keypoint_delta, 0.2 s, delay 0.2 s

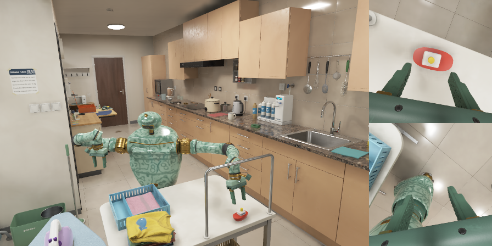R -585 615 1480, 0 100 1, -97 0 25, 60. L 281 722 1187, 13 97 -22, -84 -1 -55, 66. Base. Camera 824, -1 22 97, 100 3 0

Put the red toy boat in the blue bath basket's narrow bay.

R500500500500500499500500499 L502515495503500503496499498
